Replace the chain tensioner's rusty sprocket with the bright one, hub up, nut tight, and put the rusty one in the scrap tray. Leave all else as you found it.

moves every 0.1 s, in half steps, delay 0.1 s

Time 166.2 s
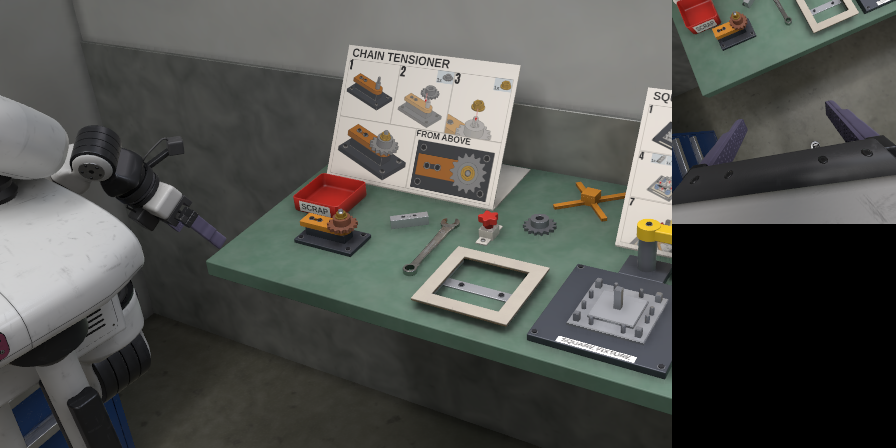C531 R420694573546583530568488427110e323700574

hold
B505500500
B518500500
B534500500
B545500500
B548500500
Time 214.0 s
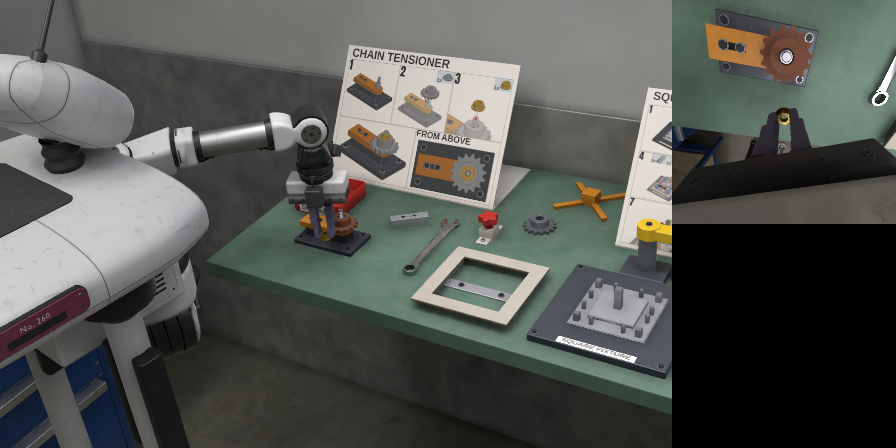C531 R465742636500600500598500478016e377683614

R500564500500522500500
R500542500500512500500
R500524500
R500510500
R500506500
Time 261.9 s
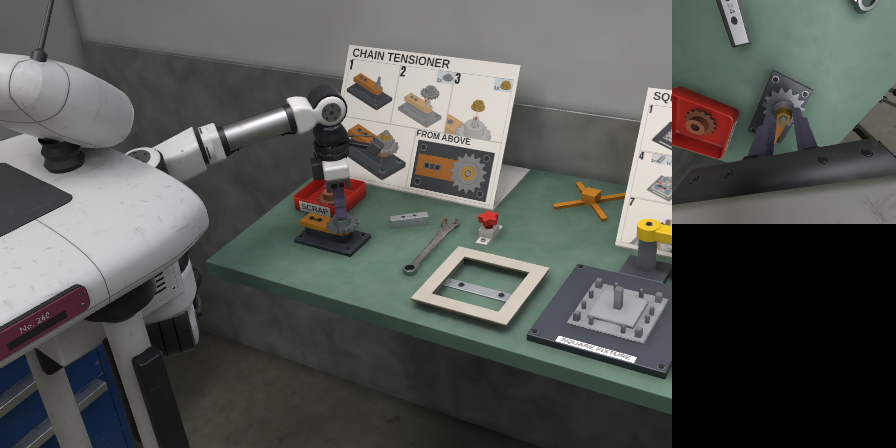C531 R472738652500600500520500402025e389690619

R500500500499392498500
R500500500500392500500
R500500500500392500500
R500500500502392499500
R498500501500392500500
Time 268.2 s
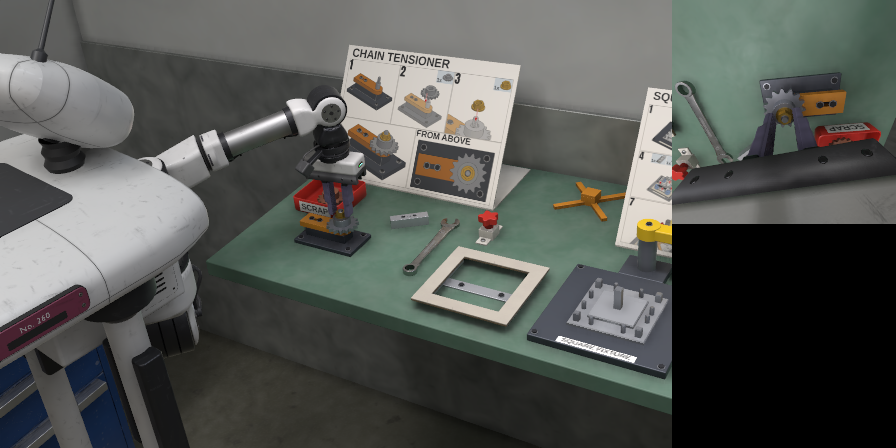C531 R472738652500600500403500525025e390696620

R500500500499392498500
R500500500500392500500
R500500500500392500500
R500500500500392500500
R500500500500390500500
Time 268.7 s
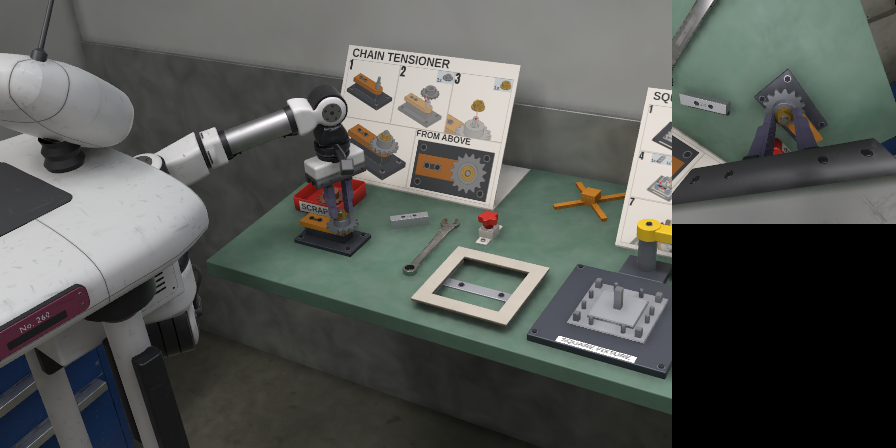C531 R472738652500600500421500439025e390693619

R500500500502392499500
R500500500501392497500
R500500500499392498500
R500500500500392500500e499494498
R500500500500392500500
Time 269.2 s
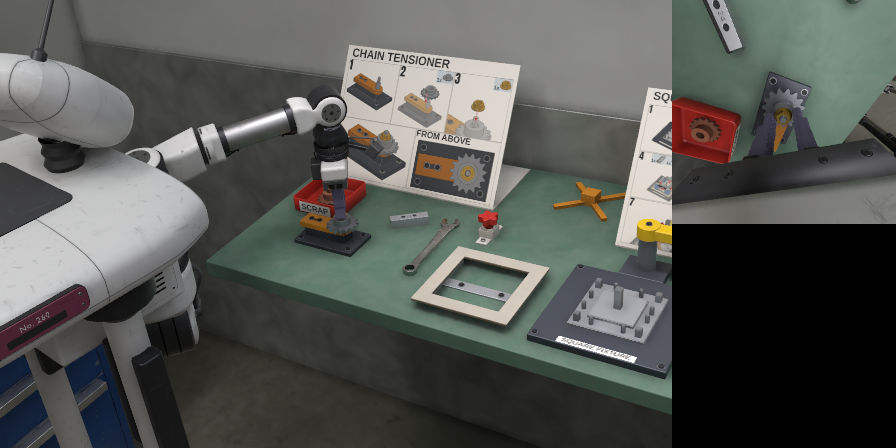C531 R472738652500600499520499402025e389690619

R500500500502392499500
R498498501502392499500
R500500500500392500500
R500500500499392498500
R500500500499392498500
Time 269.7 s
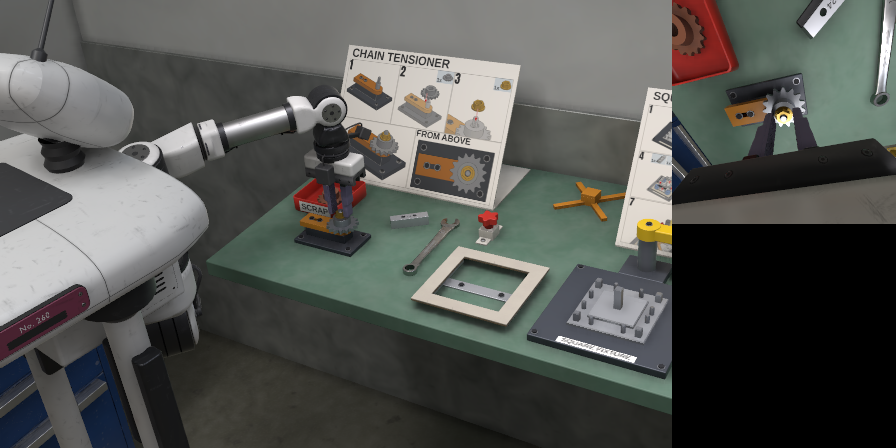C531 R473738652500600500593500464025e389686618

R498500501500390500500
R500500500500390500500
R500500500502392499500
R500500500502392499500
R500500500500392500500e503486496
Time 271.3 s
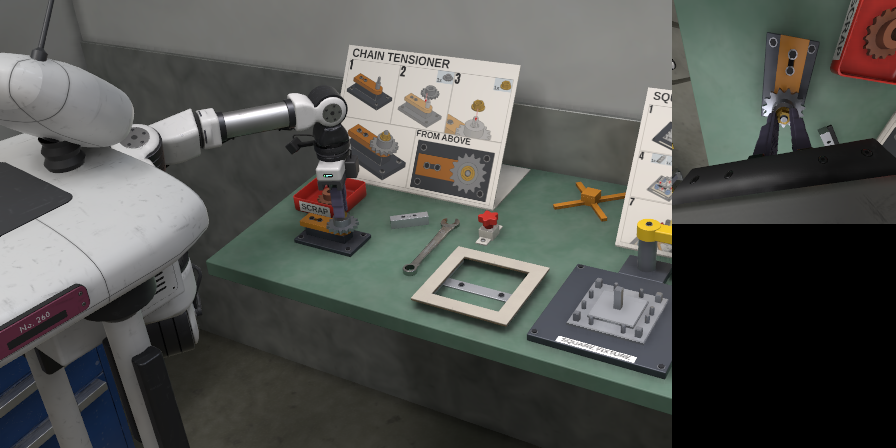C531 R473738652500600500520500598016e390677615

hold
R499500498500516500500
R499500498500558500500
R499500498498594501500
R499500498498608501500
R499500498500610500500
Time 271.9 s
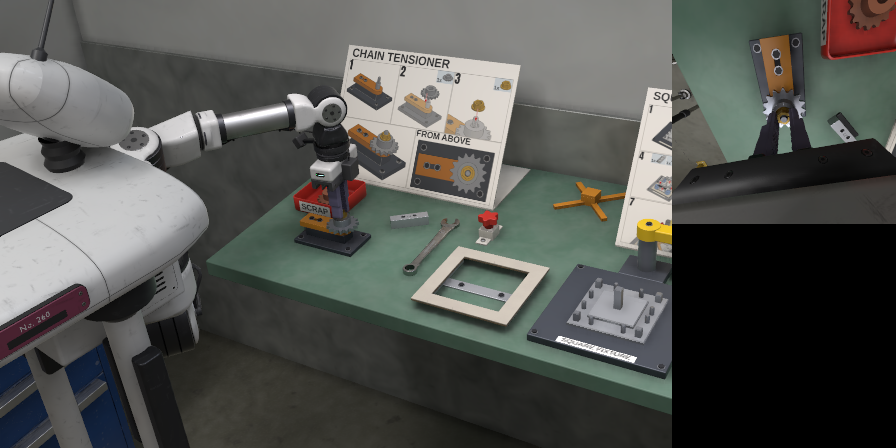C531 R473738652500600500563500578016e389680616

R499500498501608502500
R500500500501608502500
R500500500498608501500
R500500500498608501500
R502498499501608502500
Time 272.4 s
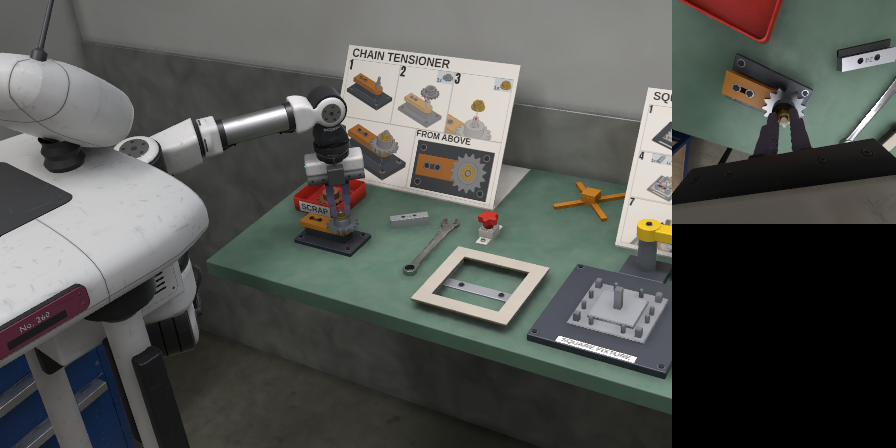C531 R472738652500600500599500488016e389685618

R502498499501610502500
R502498499500610500500
R502498499500608500500
R502498499500608500500
R502498499500608500500e502518504
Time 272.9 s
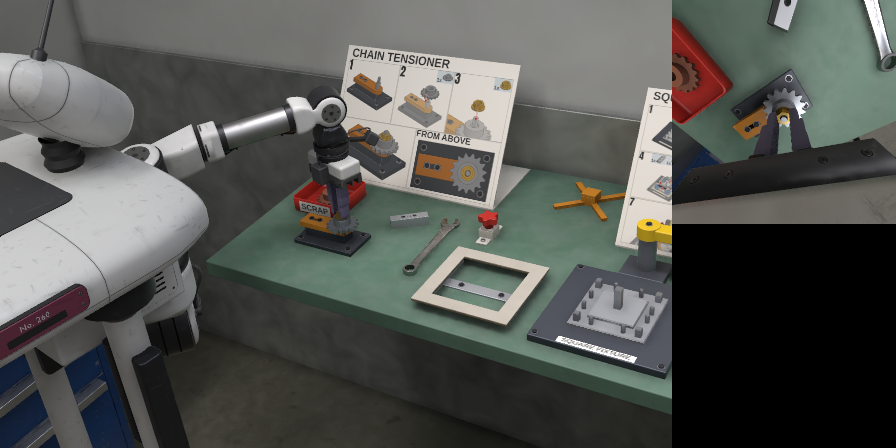C531 R472738652500600500552500414016e389688618

R502498499500608500500
R502498499501608502500
R502498499501608502500
R501498497499610503500
R501498497498610501500
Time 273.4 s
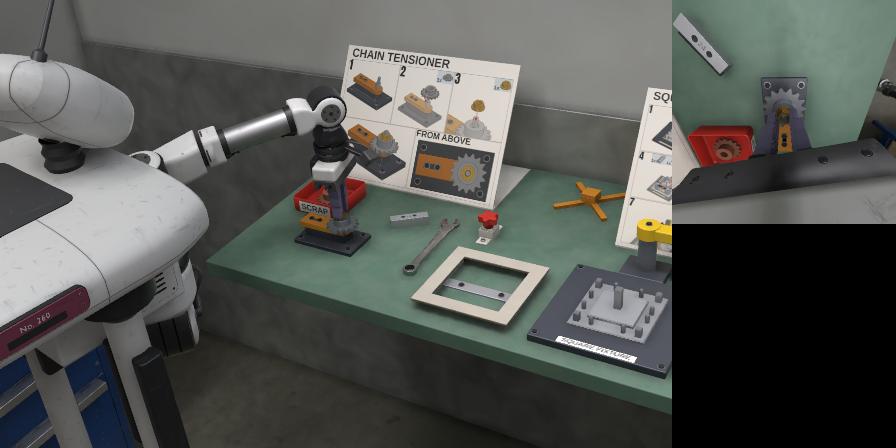C531 R472738652500600500447500415016e389693619

R501498497498608501500
R501498497498608501500
R501498497498608501500
R501498497501608502500
R501498497501608502500
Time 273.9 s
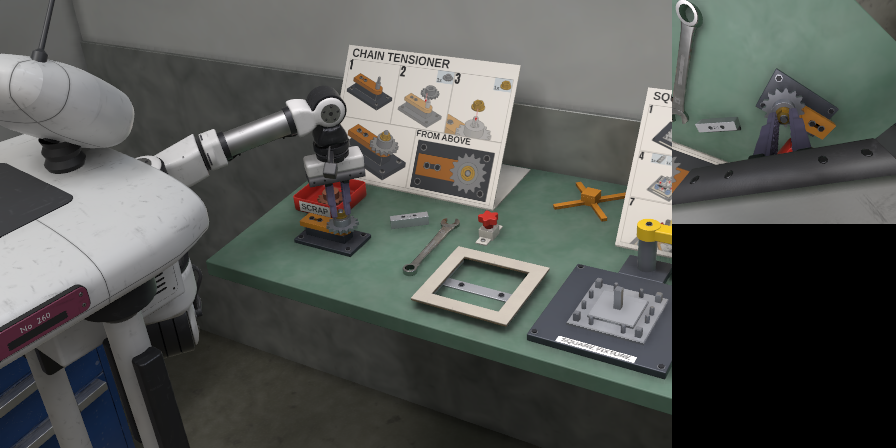C531 R472738652500600500401500490016e389695620

R501498497499610503500
R501498497499592503500
R501498497499550503500
R501498497500516500500
hold
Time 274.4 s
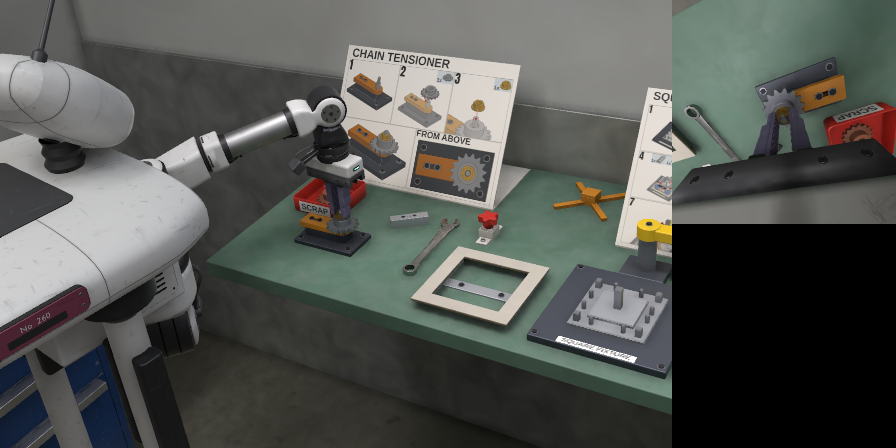C531 R472738652500600500425500566016e390696620

hold
R499498498500500500510
R499498498500500500509
hold
hold
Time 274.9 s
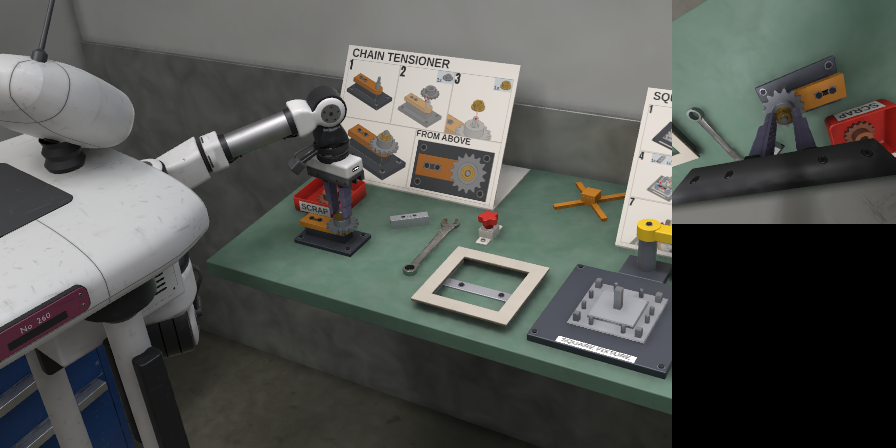C531 R472738652500600500426500567025e389696620

R500500500500482500500
R500500500500442500500e498478496
R500500500500406500500e497466495
R500500500500392500500
R500500500499392498500
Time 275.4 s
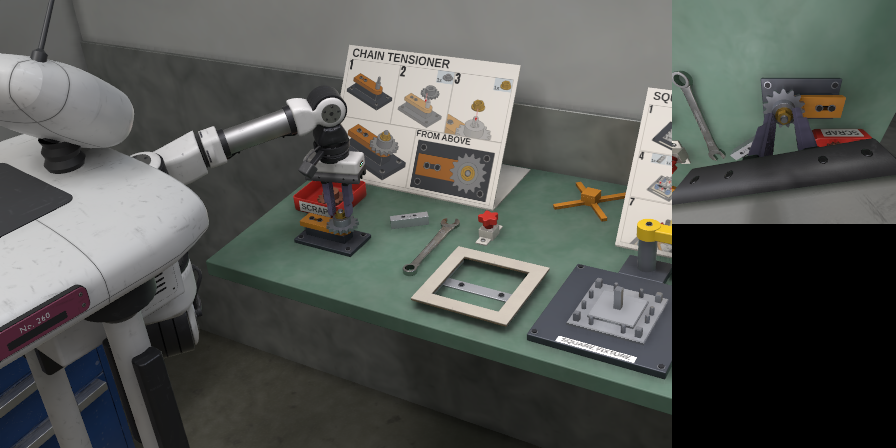C531 R472738652500600500401500514025e389691619

R500502500499392498500
R500500500500392500500
R500500500500392500500
R500500500501392497500
R500500500501392497500
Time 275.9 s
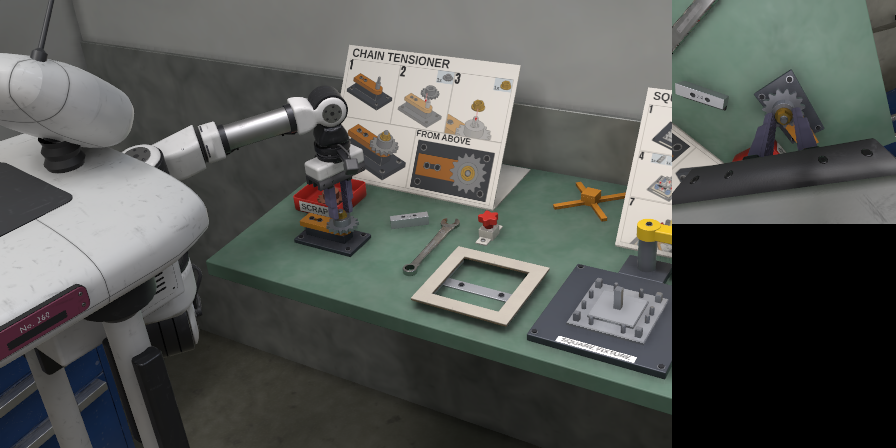C531 R472738652500600500428500431025e389689618

R500500500500392500500
R500500500500392500500
R500500500500392500500
R500498500499392498500e499496498
R500500500501392497500
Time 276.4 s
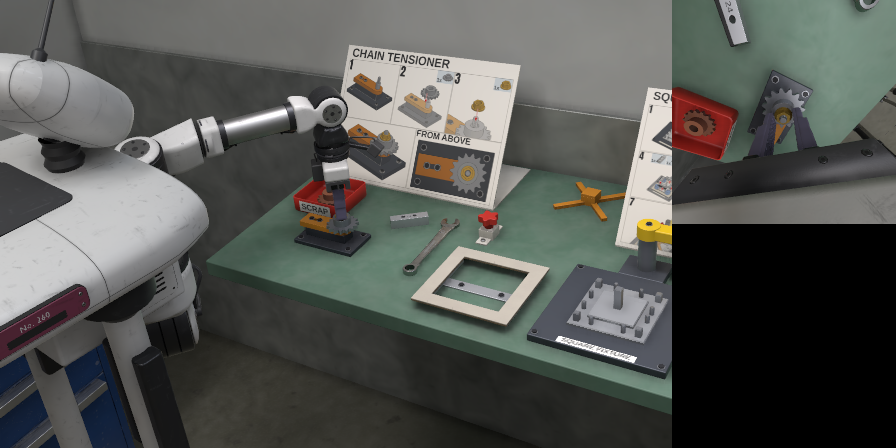C531 R472738652500600500529500404025e389684617

R500502500500392500500
R500500500500392500500
R500498500500392500500
R500500500500392500500
R500500500502392499500
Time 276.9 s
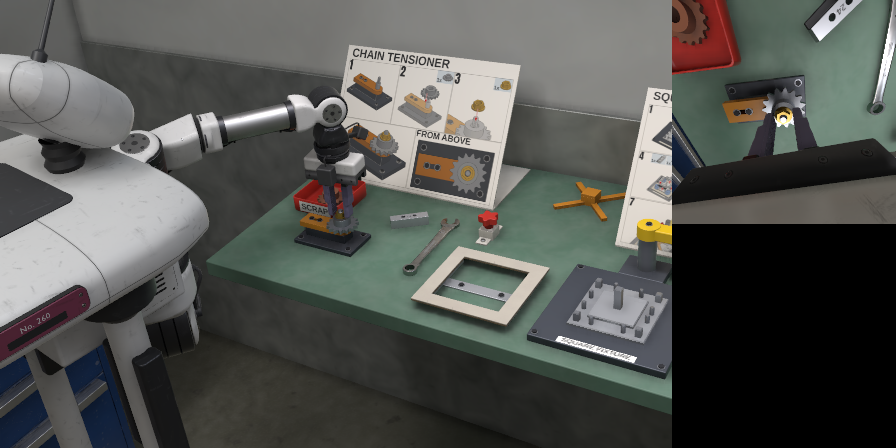C531 R472738652500600499593500464025e390681616

R500500500502392499500
R498500501500390500500e500488496
R500500500499390498500e500498500
R500500500500392500500e497512504
R500500500500392500500e497512504
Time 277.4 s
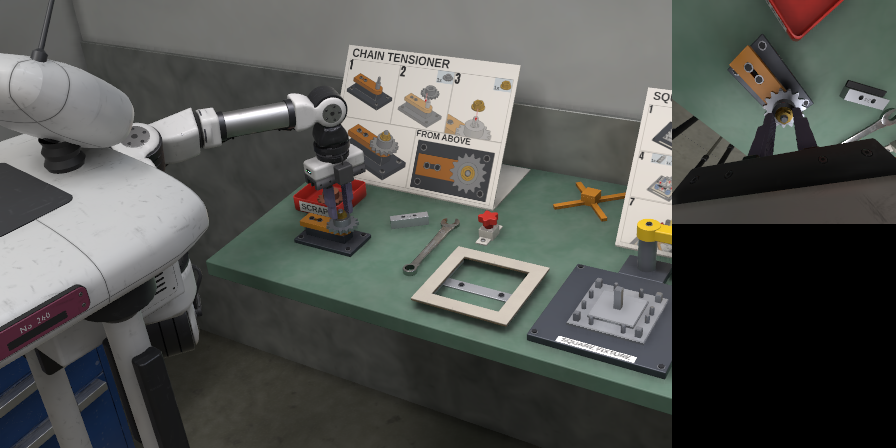C531 R472738652500600500580500560025e390677615

R502500499500392500500
R500500500500410500500
R500500500502450499500
hold
hold
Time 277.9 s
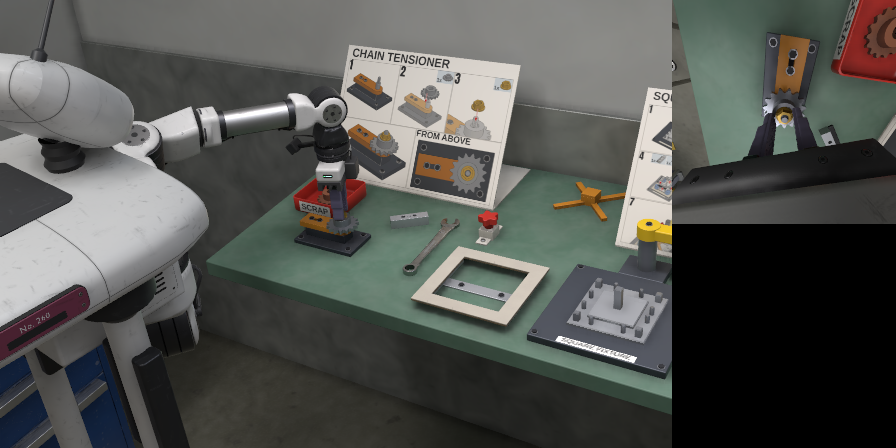C531 R473738652500600500520500598025e390676615

R500498500500500500475
hold
hold
hold
hold
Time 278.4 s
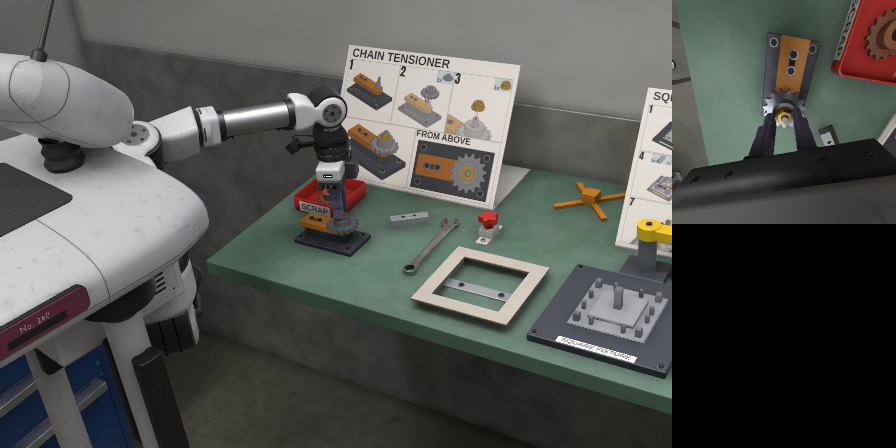C531 R472738652500600500520500598017e390675615

hold
R499500498498504501500
R499500498498538501500
R499500498498580501500
R501500497498602501500
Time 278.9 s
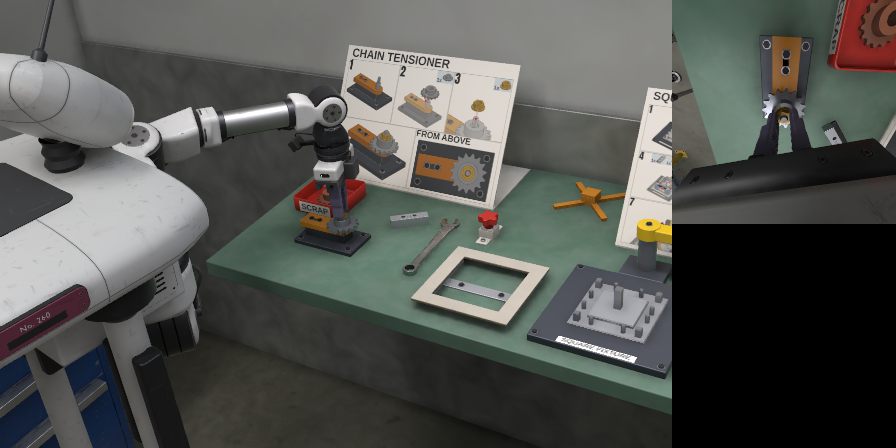C531 R472738652500600500547500588016e390677615

R501500497500608500500
R501500497500610500500
R499500498498610501500
R501500497498610501500
R501500497501610502500
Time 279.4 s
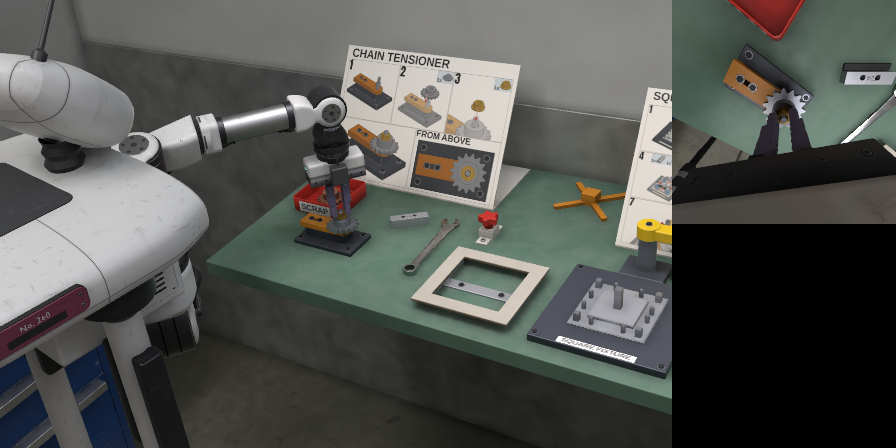C531 R472738652500600500598500518016e389682617

R501500497501610502500
R501500497498610501500
R501500497498610501500
R501500497498610501500
R501500497499610503500
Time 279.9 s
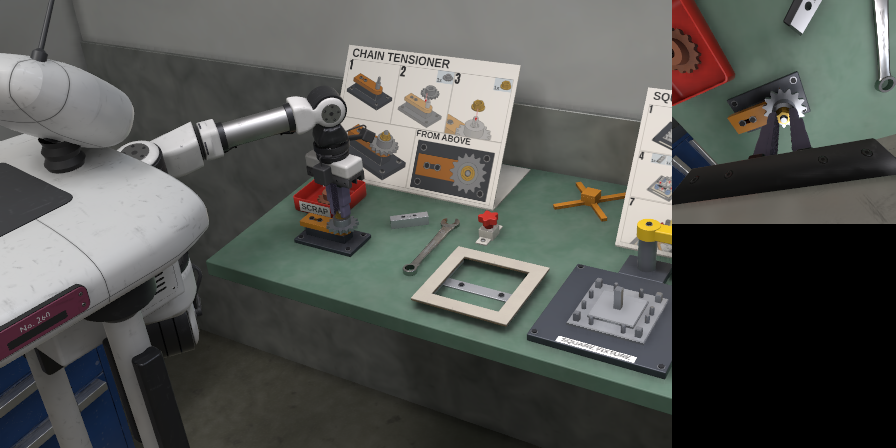C531 R472738652500600500567500426016e389686618

R501500497501610502500
R501500497500610500500
R501500497498608501500
R501500497498608501500
R501500497498610501500
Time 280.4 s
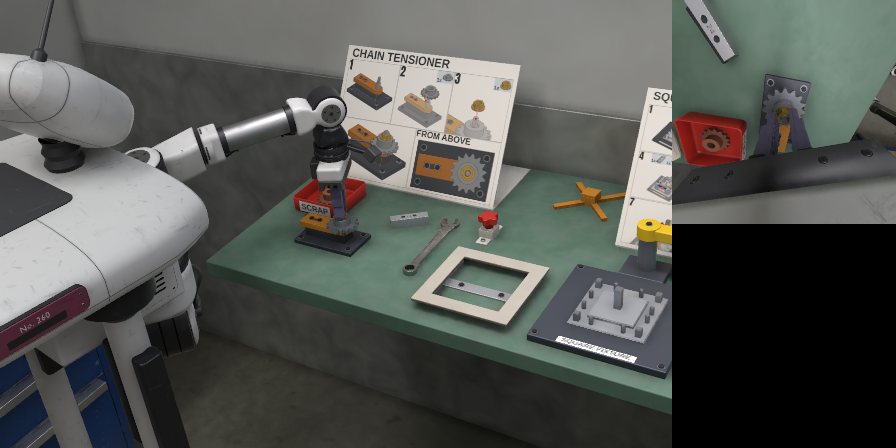C531 R472738652500600500474500404016e389690619

R501500497499610503500
R501500497499610503500
R501500497498610501500
R501500497498610501500
R501500497498610501500
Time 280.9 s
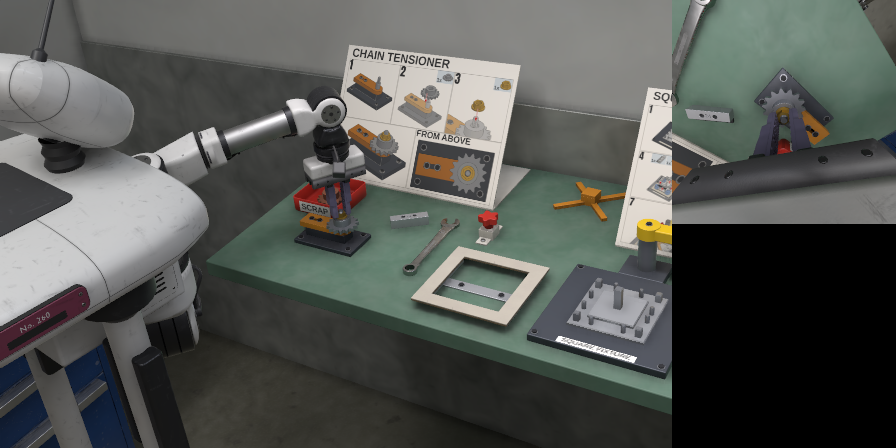C531 R472738652500600500404500471016e389693619

R501500497499608503500
R501500497501596502500e504514503
R501500497501578502500
R501500497498560501500
R501500497498546501500
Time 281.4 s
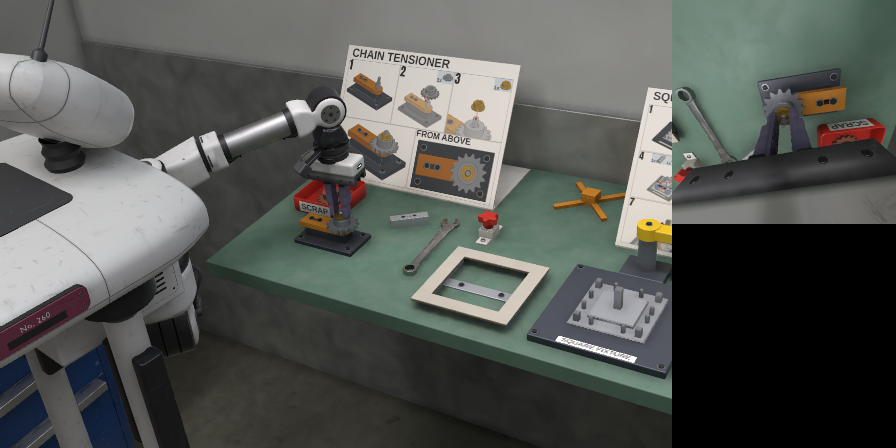C531 R472738652500600500418500557016e389696620

R501500497500536500500
R501500497500528500500
R500500500500492500500
hold
hold
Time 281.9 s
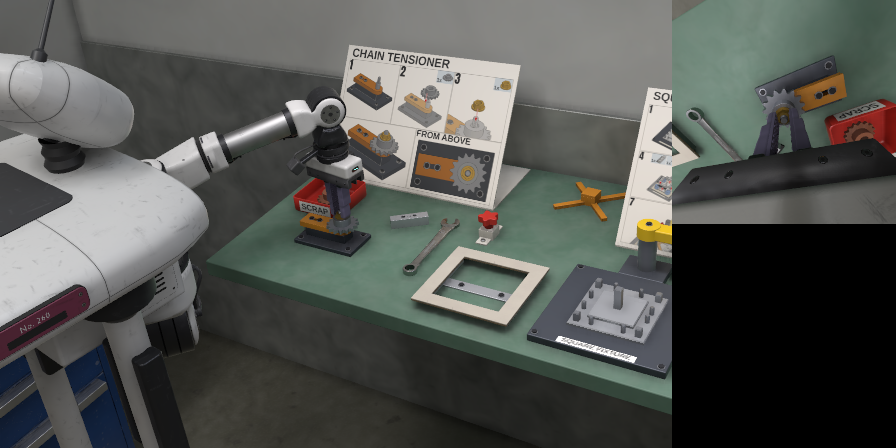C531 R472738652500600500424500565016e389697620

hold
hold
R500500500500498500520
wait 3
R500500500500500500500
hold
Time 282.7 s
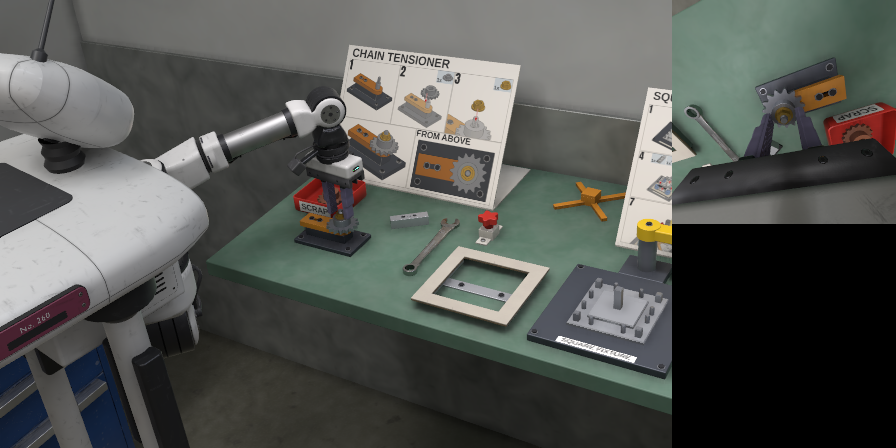C531 R472738652500600500423500564036e389696620

R500496500
R500484500
R504470498498492501500e508476498
R513462494495470503500e522446496
R524464490489444505500
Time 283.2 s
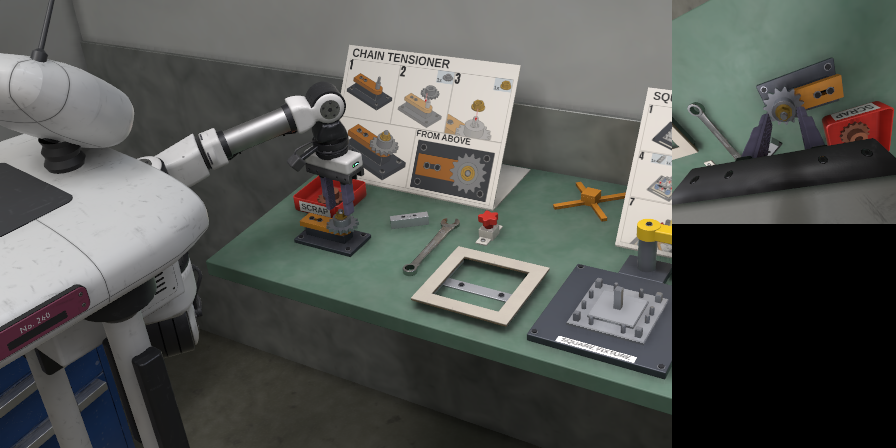C531 R472735652500600500422500563036e390694620

R535478485483418506500
R545496483480402505500
R551502482479396502500
R553502481479394497500
R553502481479394493500
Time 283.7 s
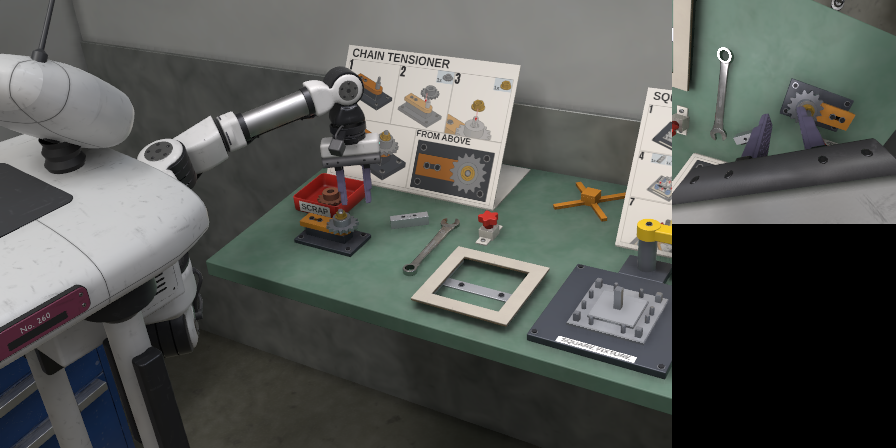C531 R483730648502599484400500493036e401688620

R555502484480394487500
R556502486483394484500
R556502488486394480500e462516499
R556502492489394477500
R554502496495396476500
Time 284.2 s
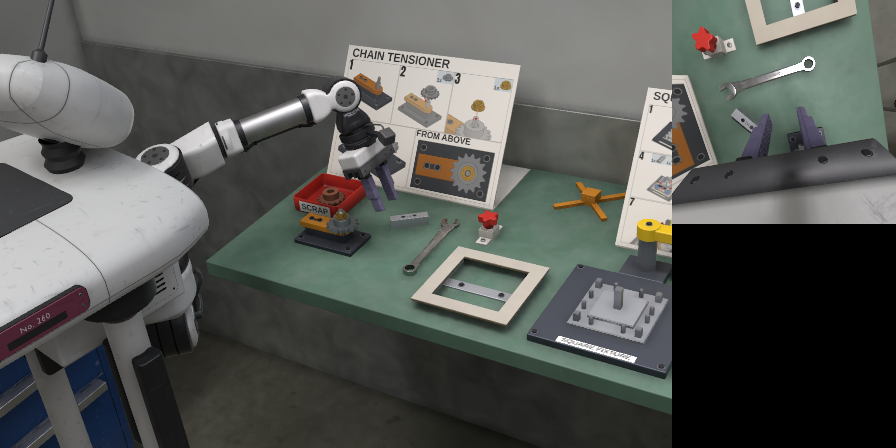C531 R499731644534593485460500408036e395691620

R547500497498404479500
R543500497503410479500
R538500499506414479500
R533500499506418481500e525460492
R532508498510420484500e546498507
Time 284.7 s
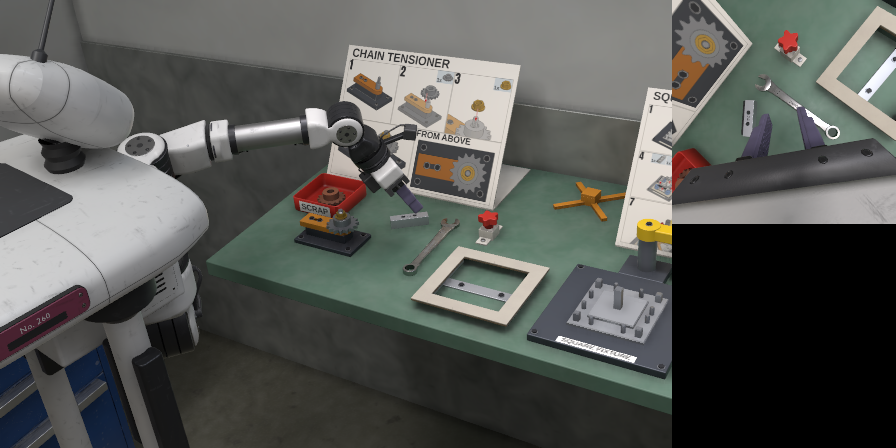C531 R510731644548585520537501407036e393681617

R531530500511420486500e570510510
R527548500512430488500
R515554499510456493500
R504546500505480497500
R498526501
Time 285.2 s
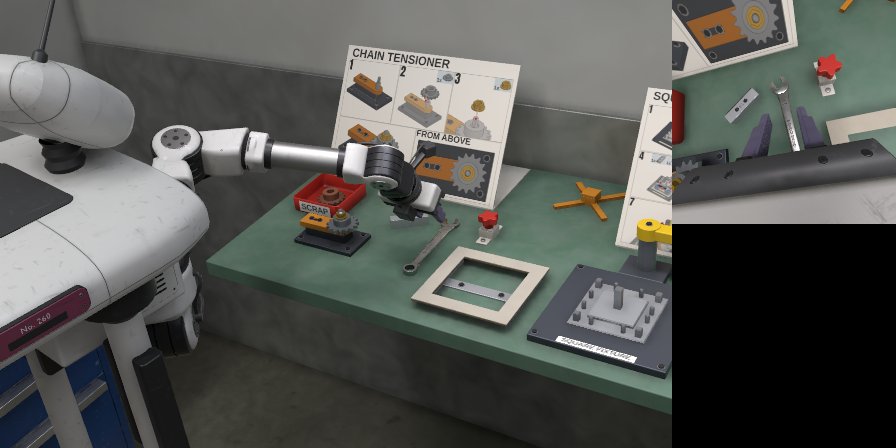C531 R517741643533577555586500448036e409683619

hold
hold
hold
R499518494
R497536490498498501500
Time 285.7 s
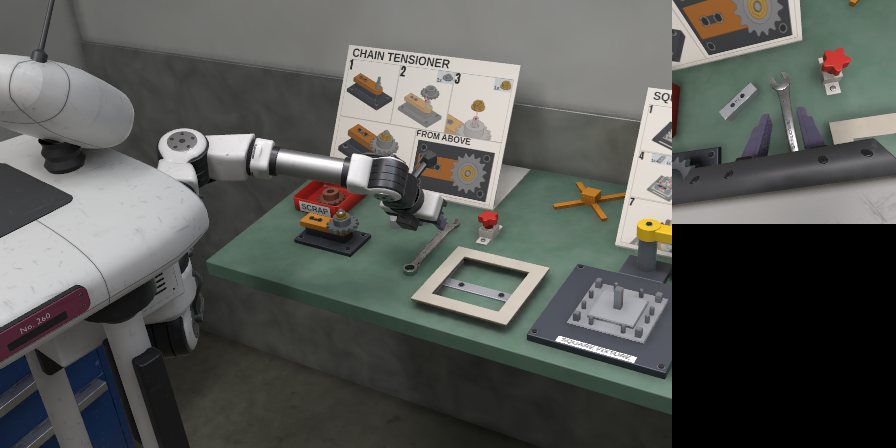C531 R517745643532576556586501449036e409684619

R497542490
R498536496500498500500
R499528498
R500520500
R500510500
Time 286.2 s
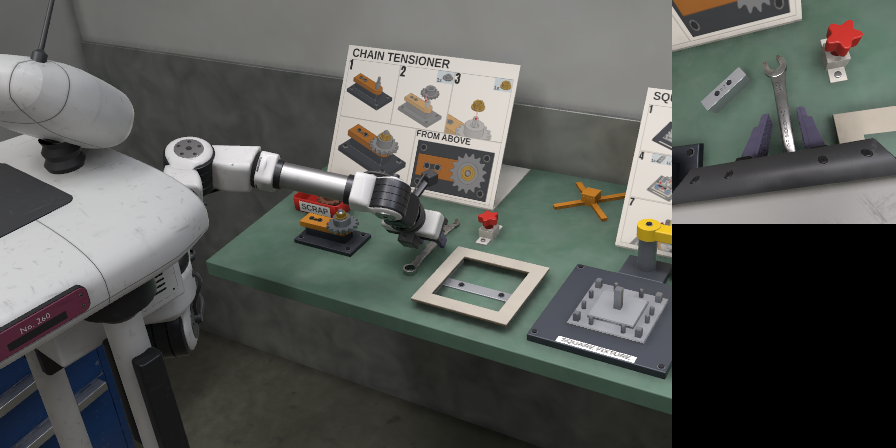C531 R517753642531577556587500451036e410688620

hold
hold
R500500500500500500464
hold
hold
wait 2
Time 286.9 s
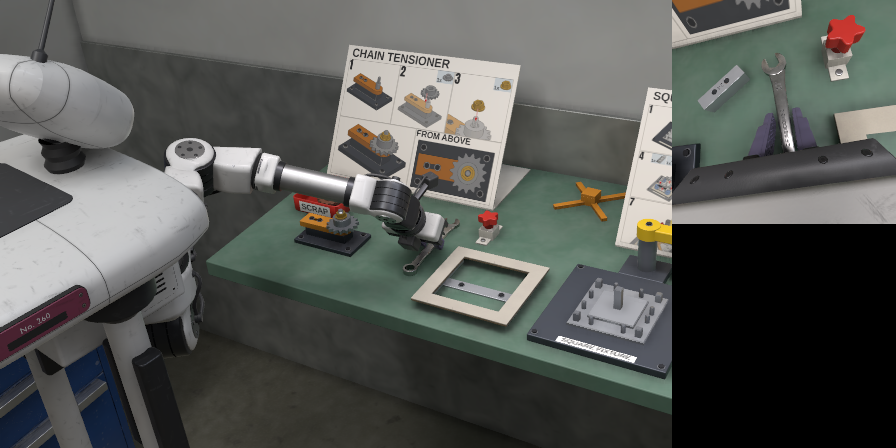C531 R517754642531577556587500451017e411689620

hold
R500490500
R500470500
R500446500500498500500
R498426501500494500500
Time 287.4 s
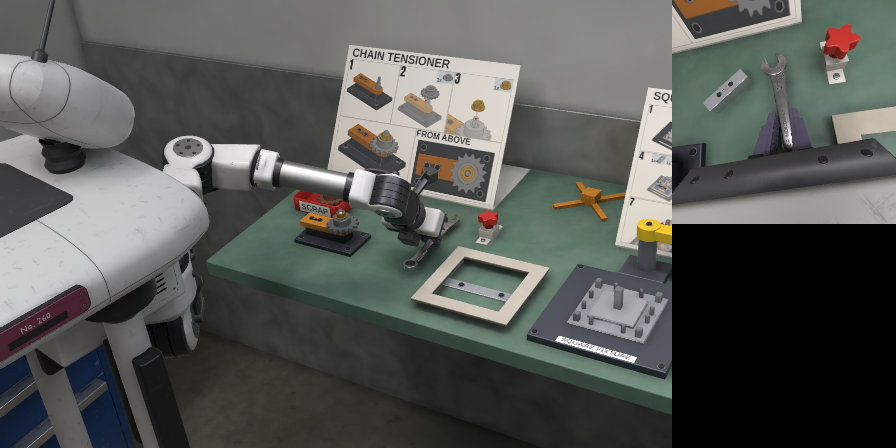C531 R517750642531577556587500451017e410687620

R485416496500486500500e497448486
R463412484500476500500e488460488
R437430471502468499500e475482494
R412464461500462500500
R396488455500460500500
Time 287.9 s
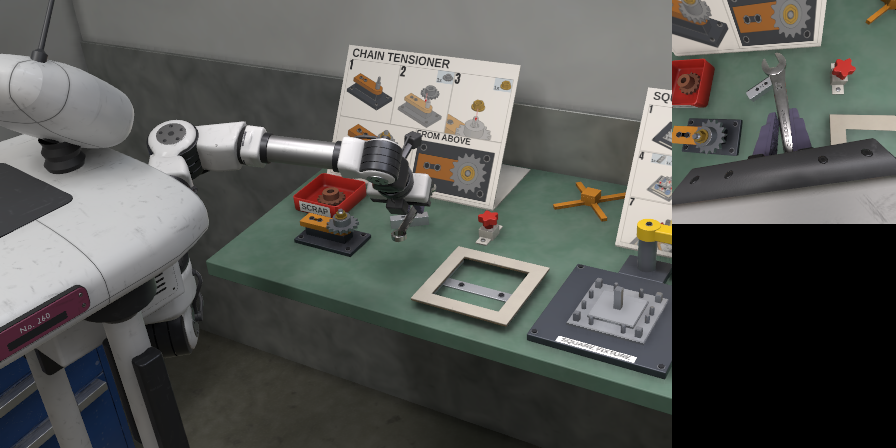C531 R504729636518577561596499473017e405677617

R390498453501458502500
R395506453501460502500
R402512454499462503500
R425520465498472501500
R460532482500484500500
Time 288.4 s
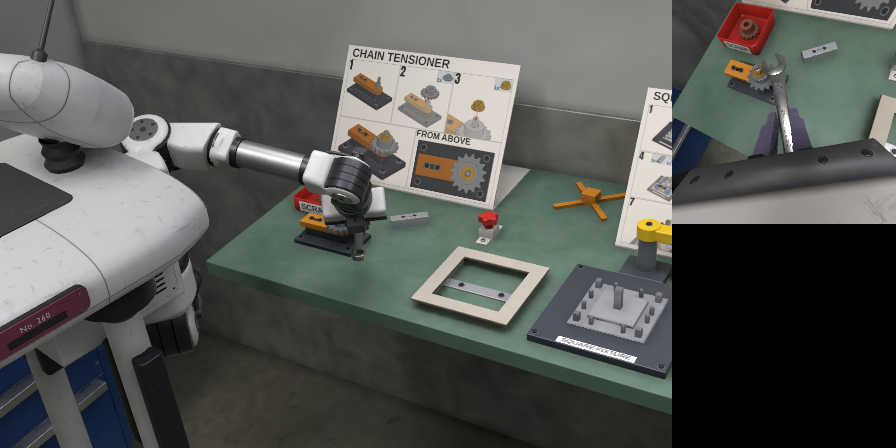C531 R480730625498577564600500504017e396673615

R486532494
R497518499
hold
hold
hold
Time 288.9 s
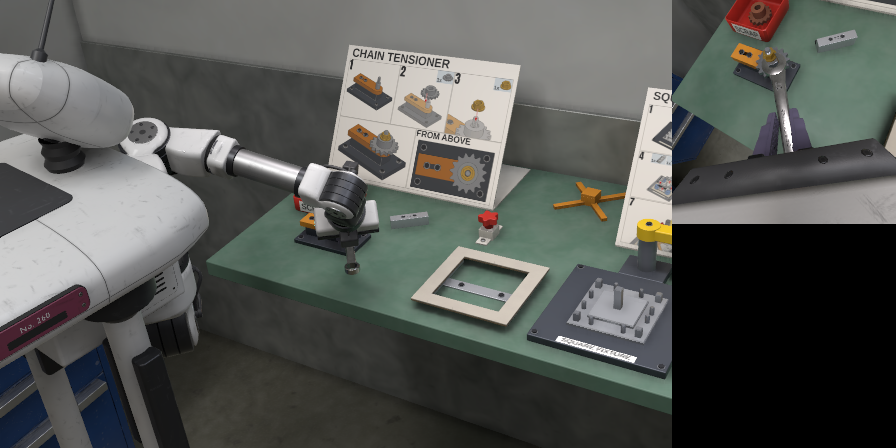C531 R477735624495577564600500508017e395675615

R503500501500498500500
R504502503500496500500
R506504504500494500500
R507504505500494500500
R507504505500494500500
R504504507
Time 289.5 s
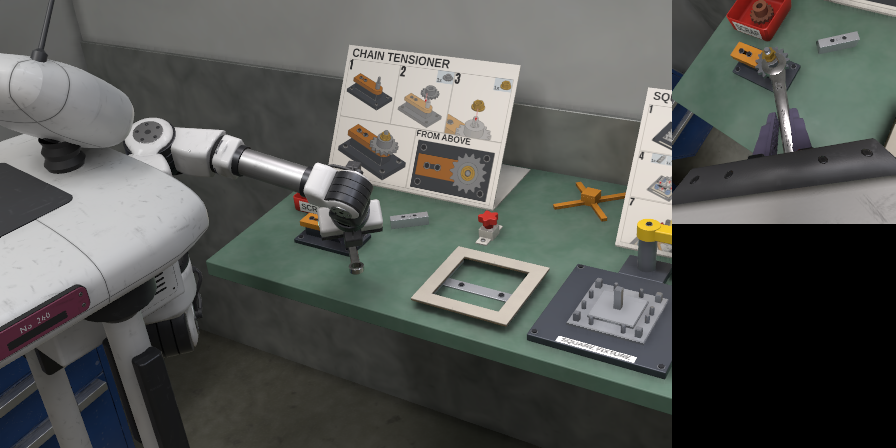C531 R478736625492577564599500512017e398676616

R500502509
R496500506
R495498503
R495498503
R495498504
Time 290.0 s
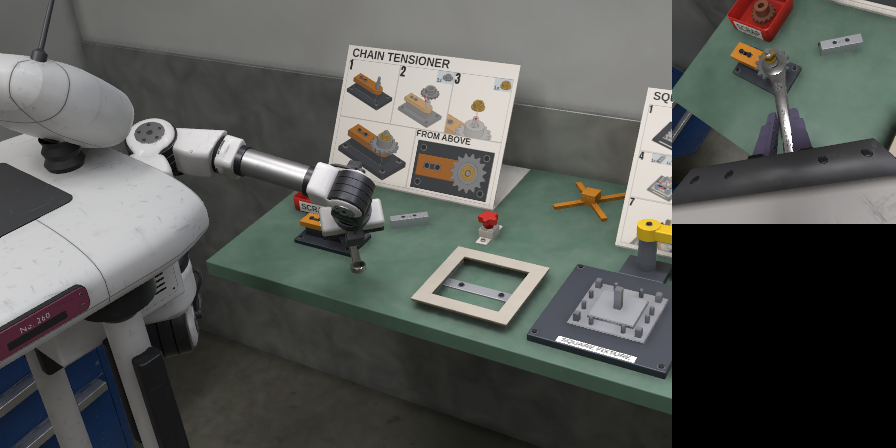C531 R478737627492577563599500513017e397676616

R495500504500502500500
R493500504500504500500
R492498506500506500500
R493498508501504502500
R494500510501502502500
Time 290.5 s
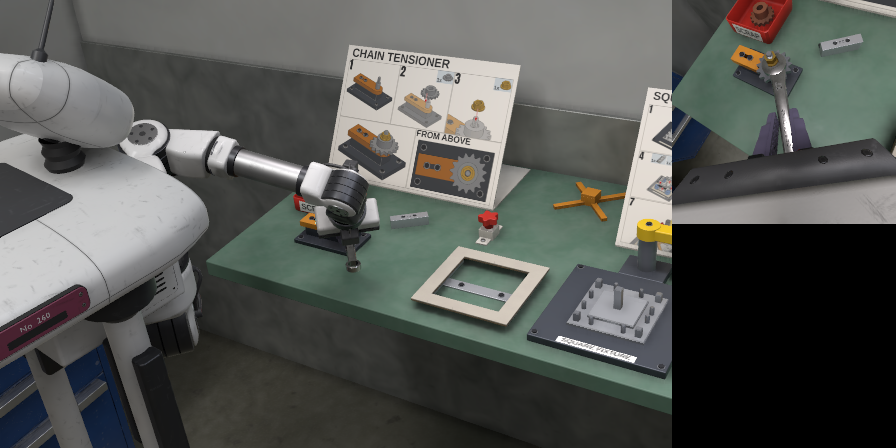C531 R476736628494577564600500510017e394676616

R494500510500502500500
R494500510
R495500509
R498500505
hold
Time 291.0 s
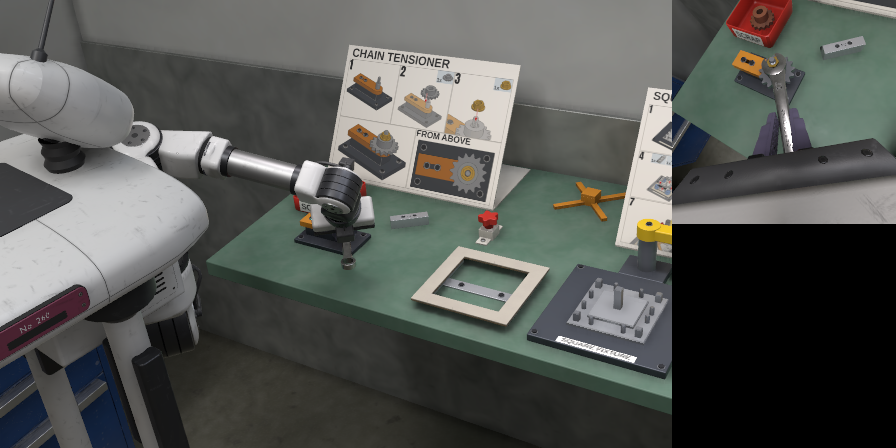C531 R475737630495577564600500508017e391676615

hold
R487500500500514500500
R475500499500530500500
R467500501500538500500
R465500501501536502500
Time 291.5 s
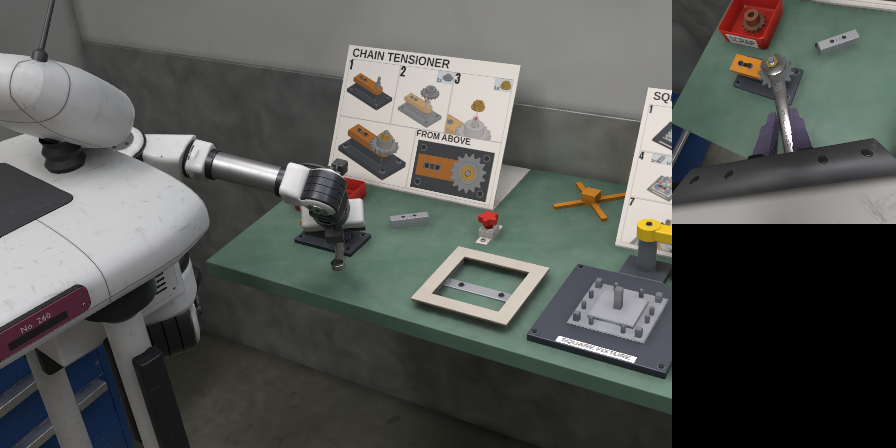C531 R471737631508577563599499489017e379677612

R464500504501534502500
R465500506499534503500
R464500509499536503500
R463500511499536503500
R463500516499534503500
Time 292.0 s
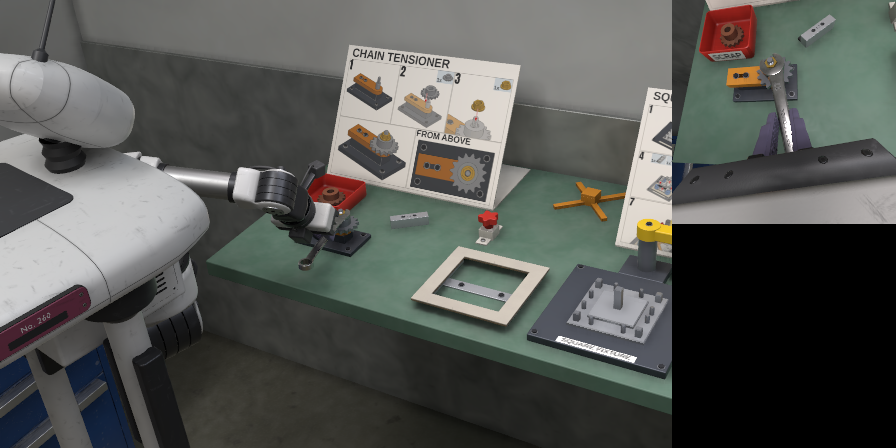C531 R464736632529577557590499456017e357683603

R464500518501534502500
R466500521501534502500
R466500526502534504500
R466500530502534504500
R468500534502534504500
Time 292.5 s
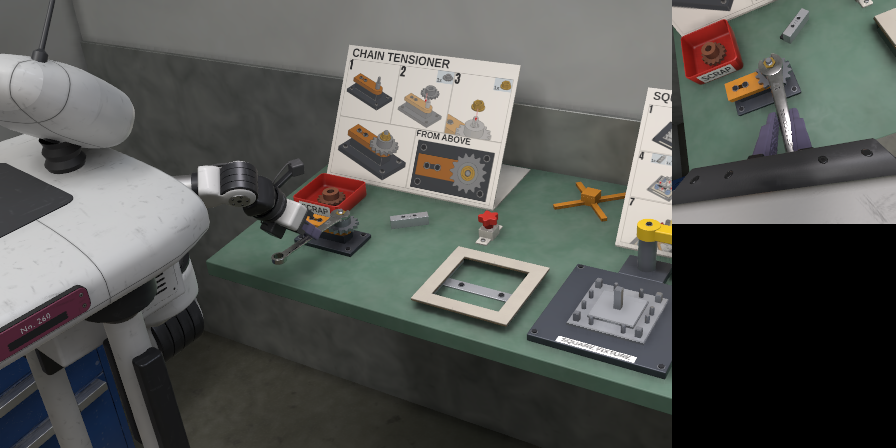C531 R458737636545577545572498431017e344689593

R469500537504534503500
R471498541505534502500
R474498546505534502500
R475498550505534502500
R479498553507534501500
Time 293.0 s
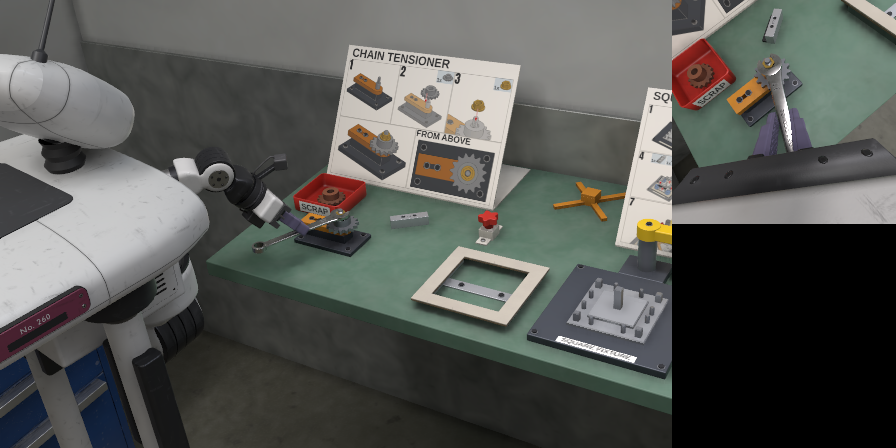C531 R453737641558577526544497410017e337697588

R483498555507534501500
R486498558509532500500
R491498560509532500500
R494498561508532498500
R499496561510530497500
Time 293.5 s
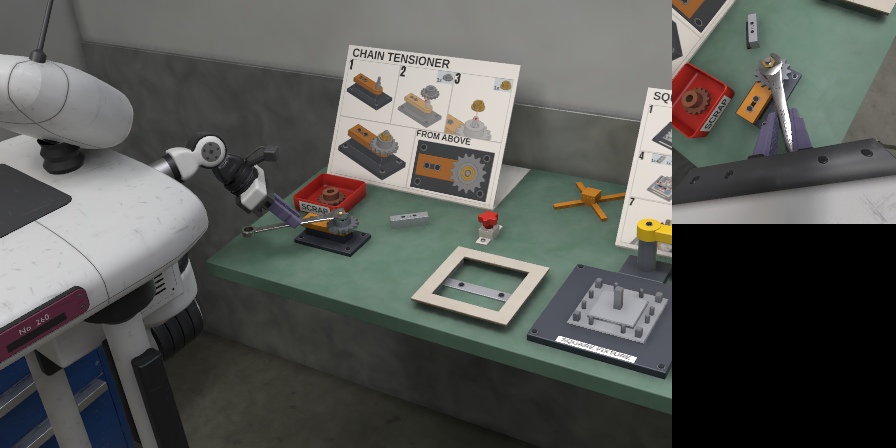C531 R450737649563578501506496400017e343707595

R503496556510524497500
R505496551509516496500
hold
hold
hold
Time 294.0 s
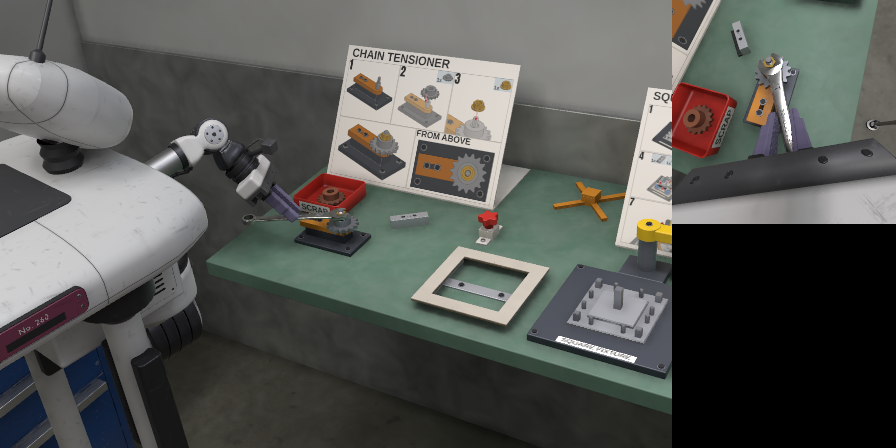C531 R450737653562577490490495401017e348710600

R504496522512490497500
R503496512512484497500
R504498503507482496500
R501498493505484496500
R488498488
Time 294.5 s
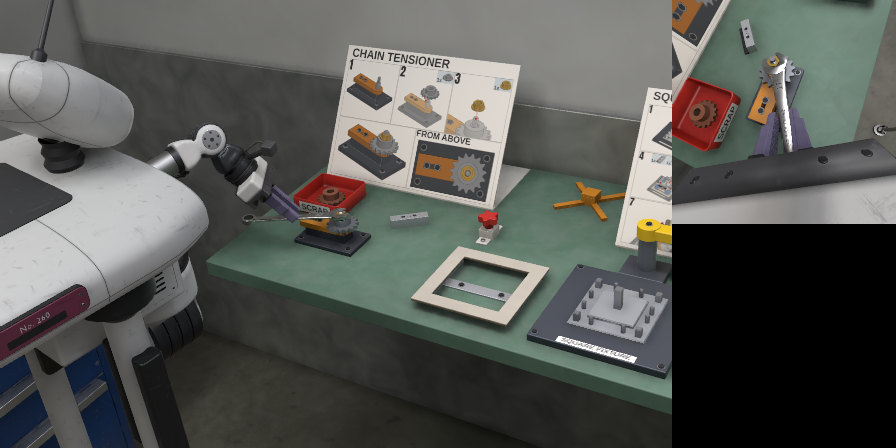C531 R450737653564577499499500400017e344709596

R474494488502492499500
R470474488500488500500
R481454489498476501500
R535460490498464501500
R592482488500460500500
